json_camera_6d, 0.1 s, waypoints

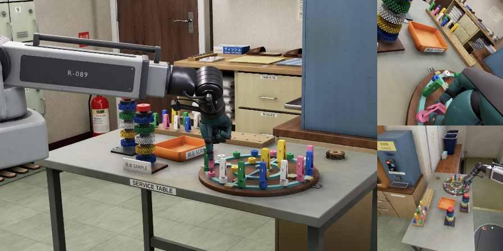R 60 74 1603, 4 98 21, 16 -21 96, 0, tips 16 35 122, 16 60 122, 7 32 70, -8 29 65, -17 31 57. Base. Camera 542, -3 -97 -24
{"arm": {"position": [0.060, 0.074, 1.603], "rotation": [-0.986, 0.009, 0.166, 0.160, -0.209, 0.965], "gripper": 0.000, "thumb": [0.016, 0.035, 0.122], "index": [0.016, 0.060, 0.122], "middle": [0.007, 0.032, 0.070], "ring": [-0.008, 0.029, 0.065], "little": [-0.017, 0.031, 0.057]}, "base": [0.000, 0.000, 0.000]}

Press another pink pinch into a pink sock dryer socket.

{"arm": {"position": [0.060, 0.082, 1.605], "rotation": [-0.986, 0.009, 0.166, 0.160, -0.209, 0.965], "gripper": 0.000, "thumb": [0.019, 0.052, 0.116], "index": [0.017, 0.050, 0.119], "middle": [0.007, 0.032, 0.071], "ring": [-0.008, 0.029, 0.064], "little": [-0.016, 0.030, 0.057]}, "base": [0.000, 0.000, 0.000]}
